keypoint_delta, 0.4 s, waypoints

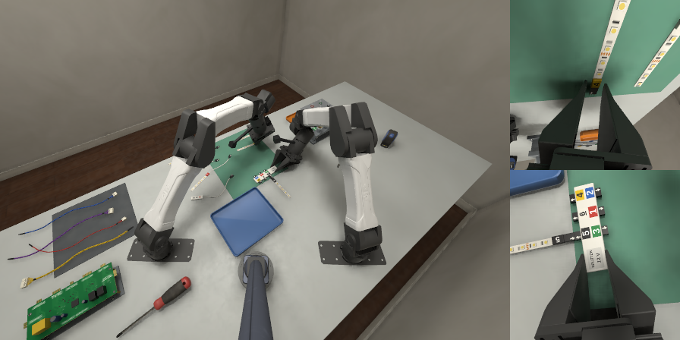R 80 619 465, -52 76 -38, -59 0 81, 25. L 0 618 609, 21 92 33, -46 -21 86, 20. Camera 634, 0 81 59, 100 0 0

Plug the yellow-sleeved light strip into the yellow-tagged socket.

R500500500494500508506500492 L503497499511503487492495522
